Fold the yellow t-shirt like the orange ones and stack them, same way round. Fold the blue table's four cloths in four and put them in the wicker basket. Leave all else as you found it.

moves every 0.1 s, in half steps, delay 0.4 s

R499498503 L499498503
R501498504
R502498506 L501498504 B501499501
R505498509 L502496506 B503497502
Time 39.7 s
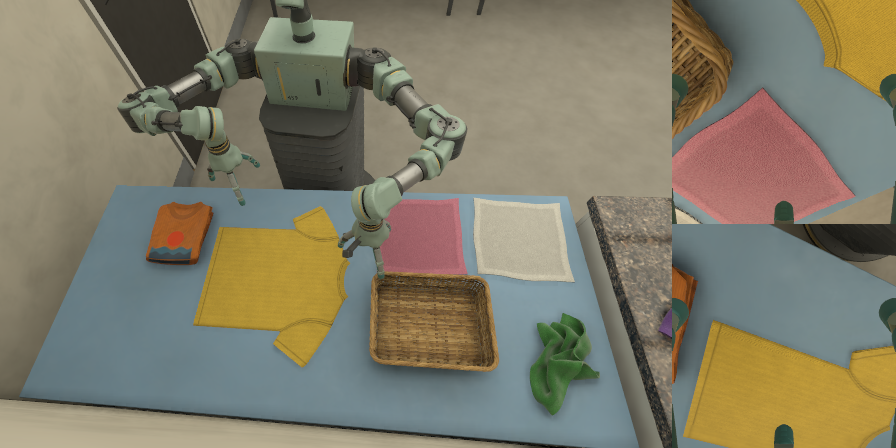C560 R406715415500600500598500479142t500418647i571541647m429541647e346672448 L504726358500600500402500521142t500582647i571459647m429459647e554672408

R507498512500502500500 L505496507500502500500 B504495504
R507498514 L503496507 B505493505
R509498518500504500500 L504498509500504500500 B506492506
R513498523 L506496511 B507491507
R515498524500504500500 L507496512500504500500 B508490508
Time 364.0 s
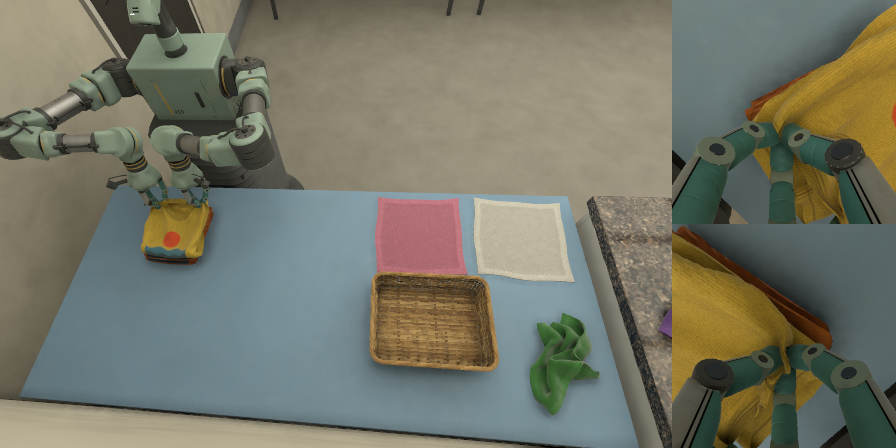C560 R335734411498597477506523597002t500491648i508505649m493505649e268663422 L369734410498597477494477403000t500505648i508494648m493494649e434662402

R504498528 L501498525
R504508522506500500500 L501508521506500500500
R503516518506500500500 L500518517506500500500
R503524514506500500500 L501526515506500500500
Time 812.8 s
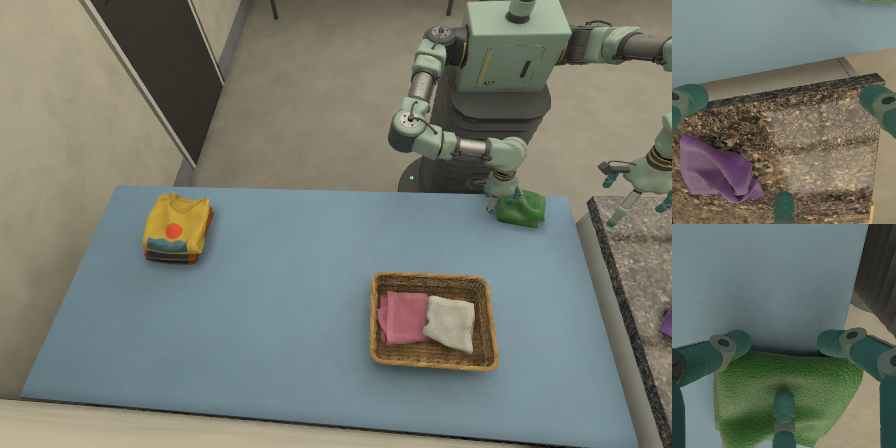C560 R610750406516599499557492581058t500464647i531518646m466520647e533683427 L659693364510599492478510597120t500568646i559466646m441466646e696636426

hold
hold
hold
hold
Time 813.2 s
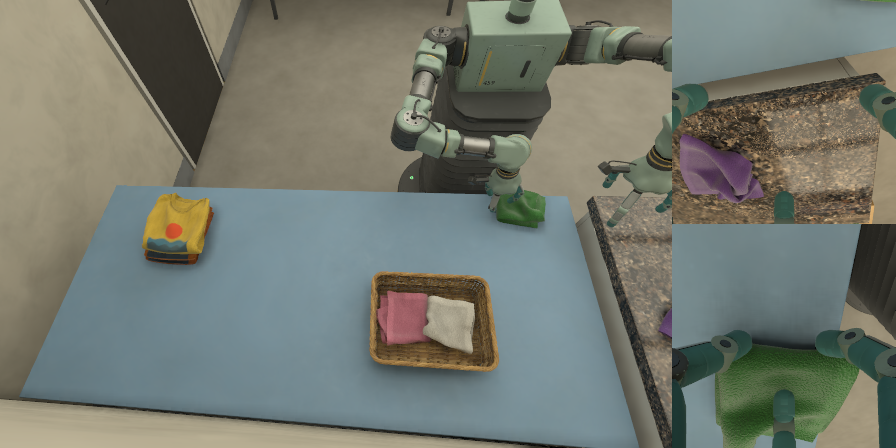C560 R610748407514599499558493581055t500465647i530518646m469518647e535682426 L659693364510599492478510597120t500568646i559466646m441466646e696636426

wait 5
R501502502500504500500
R503508501500506500500
R505514502502510499500
R507518502502512499500
R508518504502514499500
R507516502502512499500
R505510502500508500500
hold
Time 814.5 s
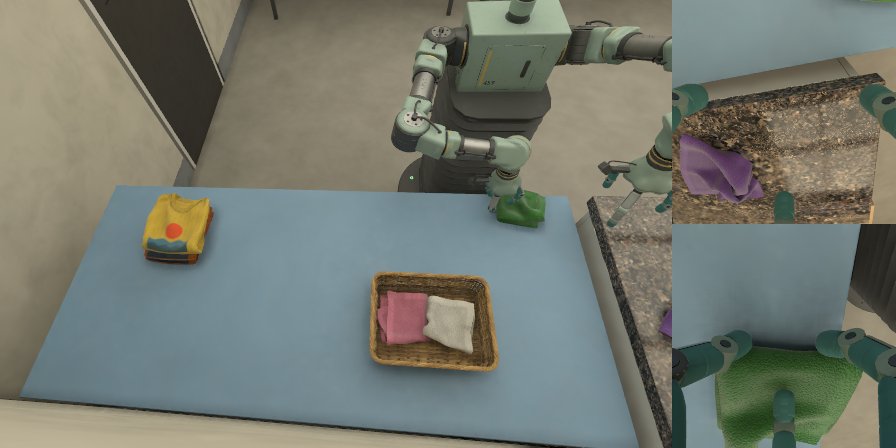C560 R611750406514599499560493579055t500465647i530518646m469518647e535683426 L659693364510599492478510597120t500568646i559466646m441466646e696636426

hold
hold
Rm500500501
R499502503
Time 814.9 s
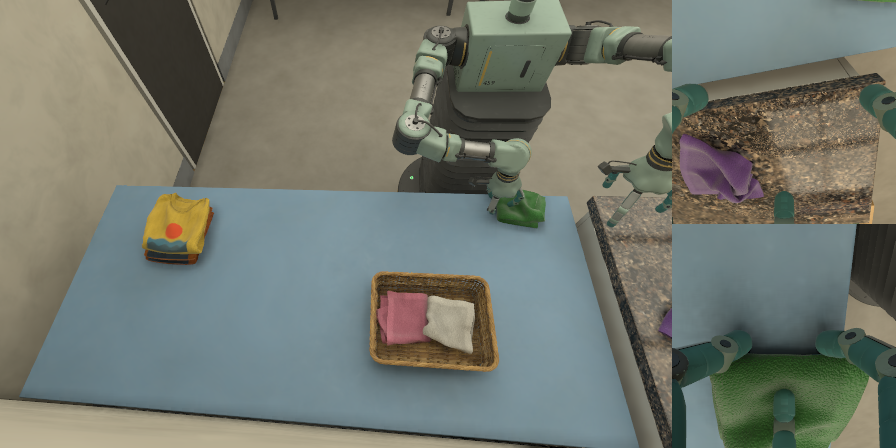C560 R612752406514599499565492576054t500465647i530518646m470518646e536685426 L659693364510599492478510597120t500568646i559466646m441466646e696636426

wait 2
R499502503m499500500
hold
R499504503
hold
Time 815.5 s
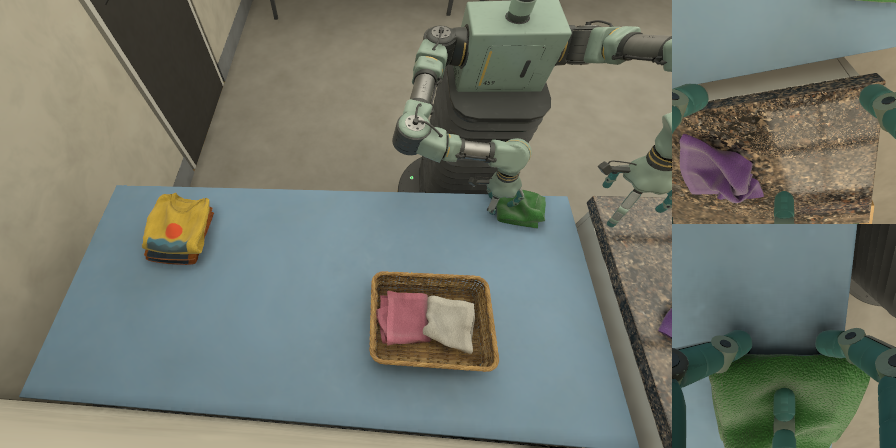C560 R612753406514599498565492575054t500465647i530518646m470517647e536686426 L659693364510599492478510597120t500568646i559466646m441466646e696636426

Rm499500501
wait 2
Rt500505500i496498500m504497500
hold
Rt500505500i496498500
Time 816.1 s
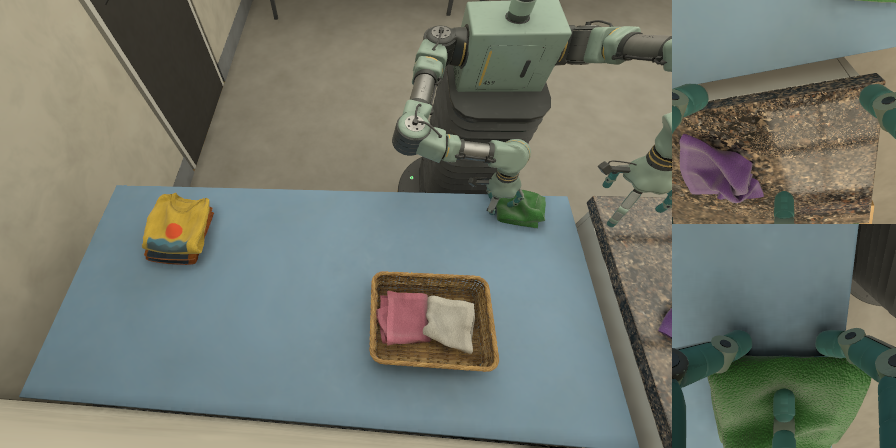C560 R612753406515599498565492575054t500465647i530518646m470518646e536686426 L659693365510599492478510597120t500568646i559466646m441466646e696636426

Rt500505500i496498500m504497500
Rt500505500i496498500
Rt500505500i496498500m504498500
Rt500505500i496497500m504497500
Rt500505500i496497500
